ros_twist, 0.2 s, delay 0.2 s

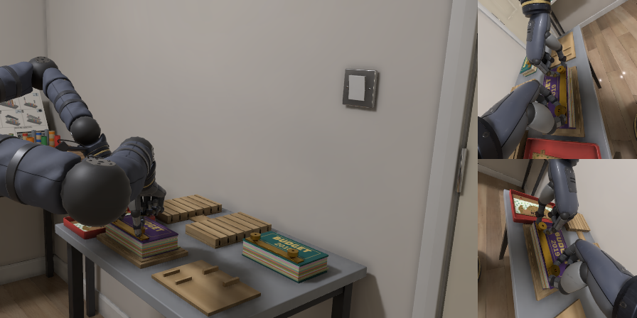R 472 -111 76, 0 0 -100, 53 85 0, 10, tips 15 29 124, 16 63 125, 6 45 64, -10 43 57, -22 42 52. L 450 8 76, 0 1 -100, -56 83 1, 8, tips 16 -31 124, 15 -64 125, 7 -45 63, -10 -43 56, -22 -42 51. Base. Camera 104 -1150 482, 50 84 -21, 86 -51 4

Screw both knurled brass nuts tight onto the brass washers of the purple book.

right_twist: {linear: {x: 0.003, y: -0.002, z: 0.005}, angular: {x: 0.01, y: 0.00, z: -0.95}}
right_gripper: {position: 0.000}
right_thumb: {thumb_x: 0.000, thumb_y: -0.013, thumb_z: 0.007}
right_index: {index_x: -0.004, index_y: 0.014, index_z: 0.004}
right_middle: {middle_x: 0.000, middle_y: 0.000, middle_z: 0.000}
right_ring: {ring_x: 0.000, ring_y: 0.000, ring_z: 0.000}
right_little: {little_x: 0.000, little_y: 0.000, little_z: 0.000}
left_twist: {linear: {x: 0.002, y: -0.001, z: 0.002}, angular: {x: 0.00, y: -0.01, z: -0.94}}
left_gripper: {position: 0.000}
left_thumb: {thumb_x: 0.000, thumb_y: 0.000, thumb_z: 0.000}
left_index: {index_x: 0.000, index_y: 0.000, index_z: 0.000}
left_middle: {middle_x: 0.000, middle_y: 0.000, middle_z: 0.000}
left_ring: {ring_x: 0.000, ring_y: 0.000, ring_z: 0.000}
left_little: {little_x: 0.000, little_y: 0.000, little_z: 0.000}
cmd_vel: {linear: {x: 0.000, y: 0.000}, angular: {z: 0.00}}
